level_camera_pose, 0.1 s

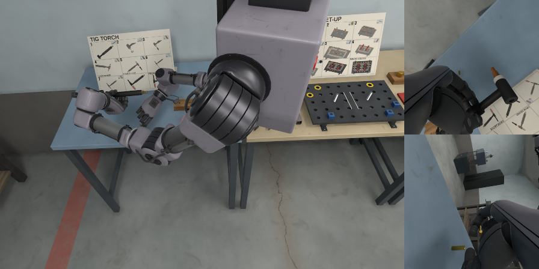R -346 904 825, -70 71 -7, -14 -23 -96, 9, tips 15 29 108, 22 63 110, 5 43 74, -11 40 66, -27 37 60. L -407 715 806, 10 20 98, -3 -98 20, 14, tips 16 -31 124, 22 -60 125, 5 -60 125, -12 -60 121, -30 -55 109. Base. Camera 1803, -6 78 63, 100 7 0
R413726456430571493486477404009t500500500i500500500m500500500r500500500l500500500 L398679452510520598497402520014t500500500i500500500m500500500r500500500l500500500 B500500500

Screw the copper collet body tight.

R411728456430571493486477404009m500500499l500500499 L398679452510520598497402520000t506462481i498522491m500511496r499504499
